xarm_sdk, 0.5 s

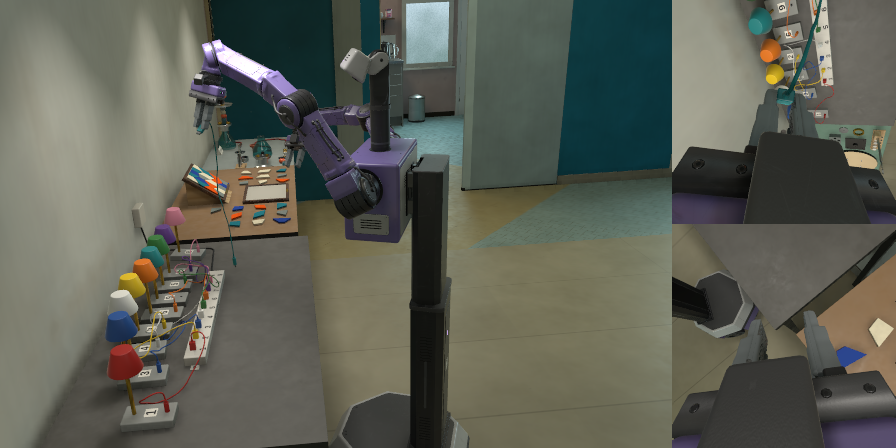R 529 -472 1116, 6 64 -77, 99 -15 -5, 41. L 567 165 1413, 23 22 -95, -97 10 -21, 16. Base. Camera -346 1754 1757, 28 -89 -36, -96 -28 -4
right.set_servo_cartesian([529.5, -472.0, 1115.6, -176.3, -39.9, 78.8])
right.set_gripper_position(366)
left.set_servo_cartesian([567.2, 164.9, 1413.1, -167.3, 13.9, -93.0])
left.set_gripper_position(142)
base.move(0.0, 0.0, 0.0)

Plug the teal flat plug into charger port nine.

right.set_servo_cartesian([532.2, -468.6, 1115.8, -176.2, -39.8, 78.8])
left.set_servo_cartesian([566.9, 168.0, 1412.8, -167.3, 13.9, -92.5])
left.set_gripper_position(0)
base.move(0.7, -0.1, -4.2)
